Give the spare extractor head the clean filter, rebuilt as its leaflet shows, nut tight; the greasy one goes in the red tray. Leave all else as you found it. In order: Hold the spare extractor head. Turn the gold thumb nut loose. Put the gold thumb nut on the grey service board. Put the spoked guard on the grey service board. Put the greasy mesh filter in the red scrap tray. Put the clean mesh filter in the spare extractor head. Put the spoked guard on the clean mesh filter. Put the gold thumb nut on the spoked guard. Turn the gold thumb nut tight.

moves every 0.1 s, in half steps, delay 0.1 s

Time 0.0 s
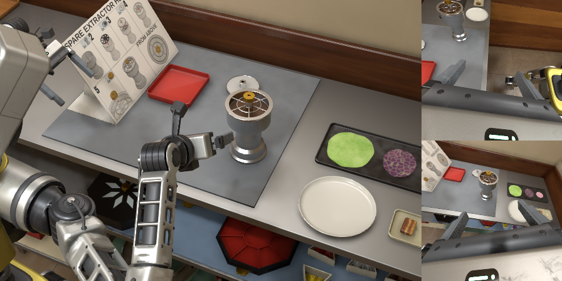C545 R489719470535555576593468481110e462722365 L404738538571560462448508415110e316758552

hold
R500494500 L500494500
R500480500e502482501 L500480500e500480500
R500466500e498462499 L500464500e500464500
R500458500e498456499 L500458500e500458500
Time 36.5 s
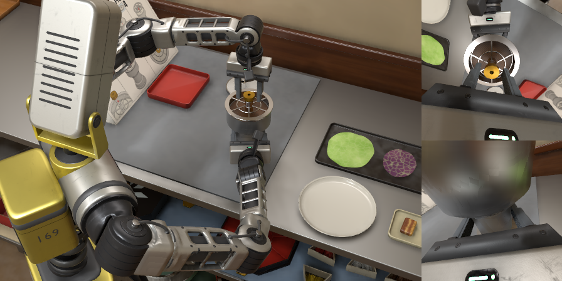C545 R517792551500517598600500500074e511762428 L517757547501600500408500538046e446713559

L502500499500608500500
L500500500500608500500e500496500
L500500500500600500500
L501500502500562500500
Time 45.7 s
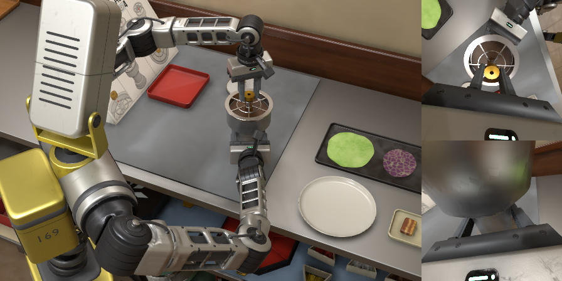C545 R517792551500517598600500500074e511761428 L517757547500600500407500462030e446713559

L500500500500394500500
L500500500500394500500
L500500500500394500500
L500500500500394500500
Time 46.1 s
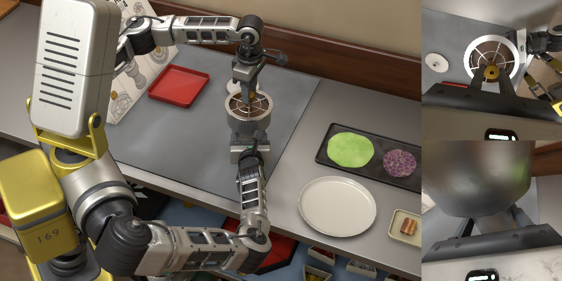C545 R517792551500517598600500500074e511762428 L517757547500600500463500407030e446711559

L500500500500394500500
L500500500500394500500
L500500500500394500500
L500498500500418500500
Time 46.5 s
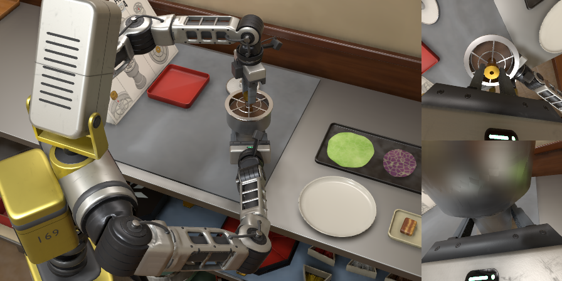C545 R517792551500517598600500500074e511762428 L517757547500600500542500409030e446710559

L500496500500460500500
L501494502
hold
hold
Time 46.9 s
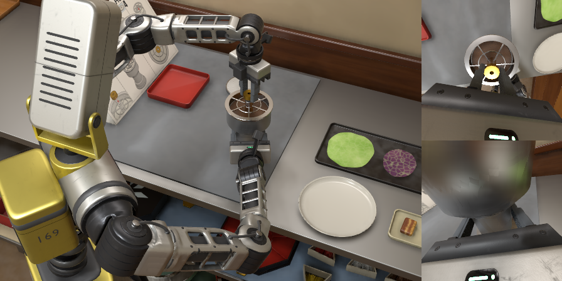C545 R517792551500517598600500500074e511762428 L517756548500600500565500424030e446710559

hold
L500484500
L497468508
L487468536
L480480568
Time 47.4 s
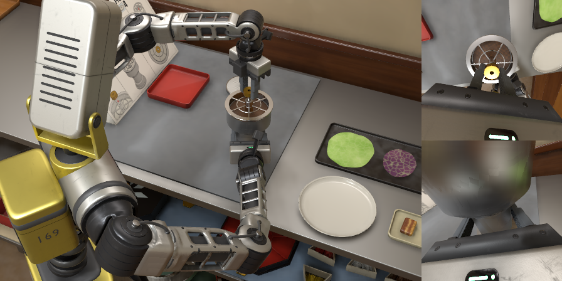C545 R517792551500517598600500500074e511762428 L516752549500600500565500424030e445708559

L474492590
L469502599
L468510601
L471520598
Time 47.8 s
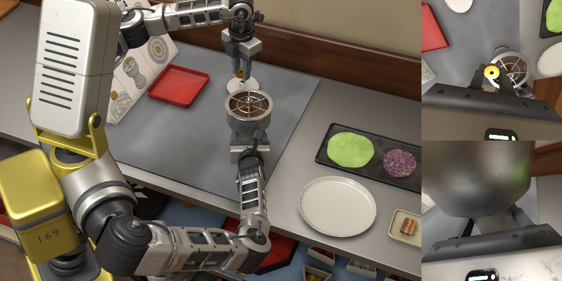C545 R517792551500517598600500500074e511762428 L510751569500600499565499424030e439709564

L475544587
L479568571
L484586548
L491598528
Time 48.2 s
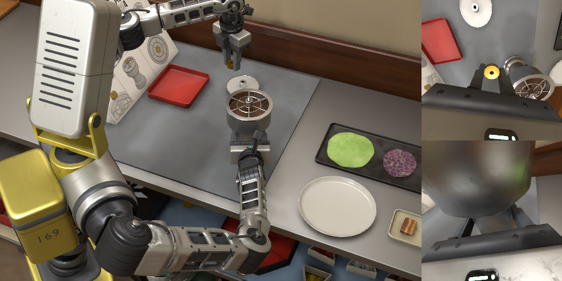C545 R517792551500517598600500500074e511762428 L505760585500600499565500424030e436713566

L496604517
L499604512
L498604510
L498600510
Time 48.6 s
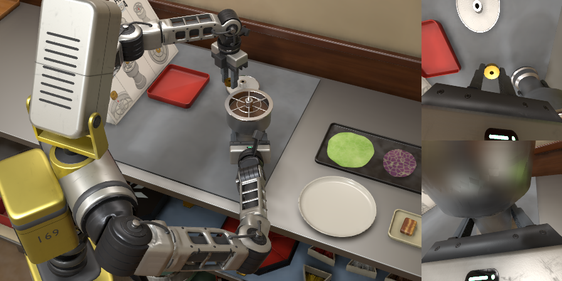C545 R517792551500517598600500500074e511762428 L504785590500600500565500424030e436726567

L497584508
L498566505
L499548503
L500536500
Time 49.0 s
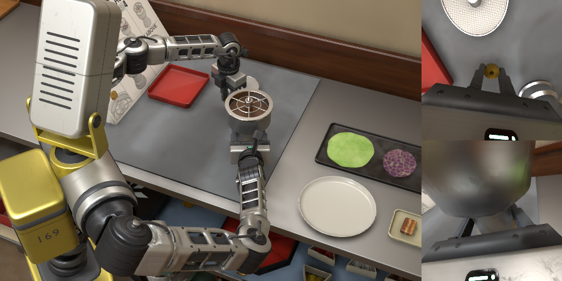C545 R517792551500517598600500500074e511762428 L503802592500600500565500424030e438733565

L500528500
L500524500
L500512500
L500502500
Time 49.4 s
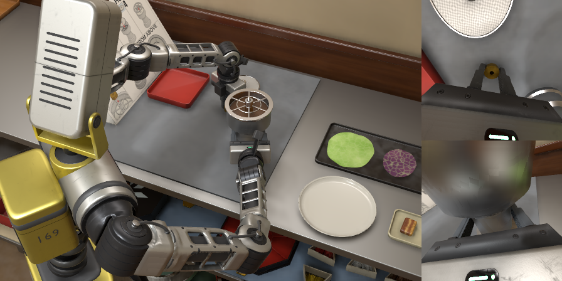C545 R517792551500517598600500500074e511762428 L503809592500600500565500424030e439736563

hold
hold
L500500500500500500516
hold
hold
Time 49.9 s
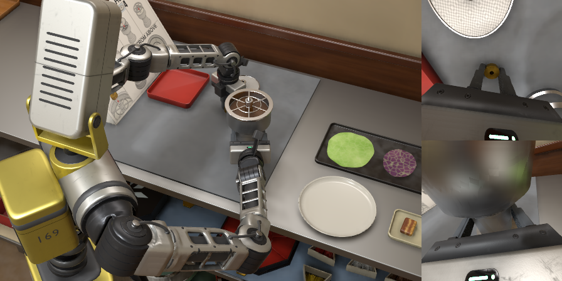C545 R517792551500517598600500500074e511762428 L503809592500600500565500424030e439736563

hold
L500492500
L500476500
L500452500502500499500
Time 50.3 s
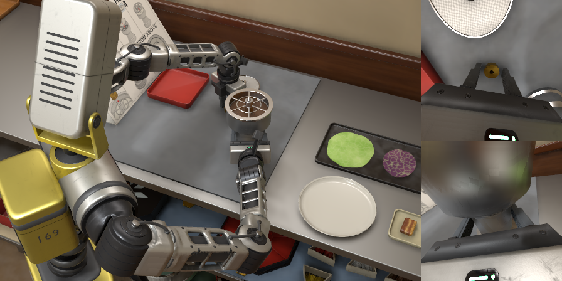C545 R517792551500517598600500500074e511762428 L503808592500600500565500424046e439736563

L502428499503502497500
L505410496505506491500
L508400492507508486500
L507396490509510485500e458448523
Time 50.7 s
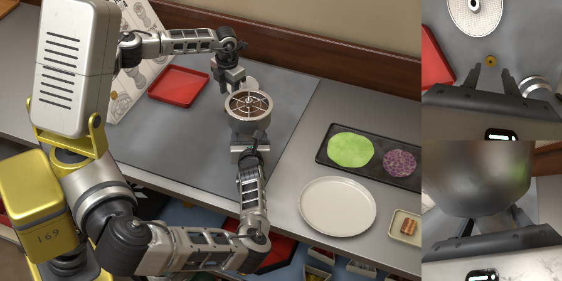C545 R517792551500517598600500500074e511762428 L504788591507600504562499422046e431726569

L508396492511512484500e463446516
L509398490510512483500e464458513
L509400485510512483500e467466510
L512404473510512483500e472466506
